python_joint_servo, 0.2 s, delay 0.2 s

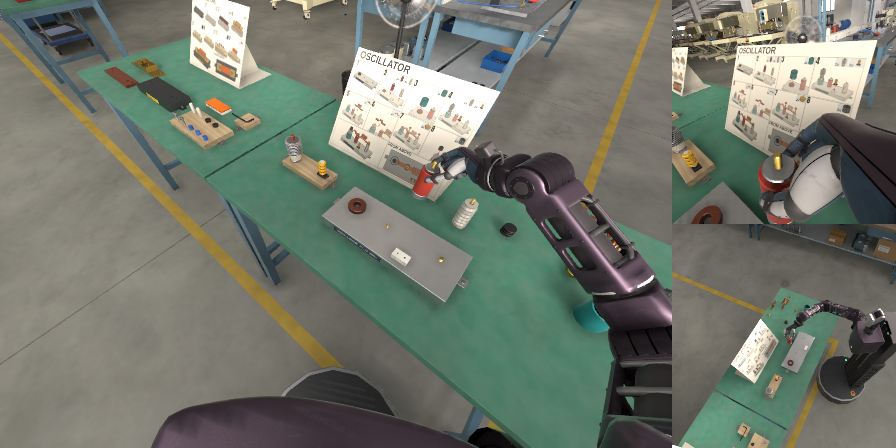R joints 46 47 -40 106 59 -53 68, 570 -113 1026, 12 73 -67, 99 -16 0, 22, tips 12 15 104, 12 62 105, 5 38 53, -9 36 47, -18 35 42. Torso joints 687. Base. Head 11 54. Camera 124 11 1399, 58 11 -81, 19 -98 0
arm.servo_j([0.807, 0.823, -0.698, 1.841, 1.028, -0.927, 1.190])
arm.gripper.move(0.022)
arm.move_thumb(0.012, 0.015, 0.104)
arm.move_index(0.012, 0.062, 0.105)
arm.move_middle(0.005, 0.038, 0.053)
arm.move_ring(-0.009, 0.036, 0.047)
arm.move_little(-0.018, 0.035, 0.042)
torso.move(0.687)
base.move(0.000, 0.000, 0.000)
head.move(0.190, 0.937)

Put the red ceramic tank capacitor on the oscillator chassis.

arm.servo_j([0.750, 0.763, -0.780, 1.819, 1.202, -0.837, 0.897])
arm.gripper.move(0.007)
arm.move_thumb(0.014, 0.031, 0.101)
arm.move_index(0.014, 0.045, 0.101)
arm.move_ring(-0.009, 0.035, 0.047)
arm.move_little(-0.018, 0.035, 0.043)
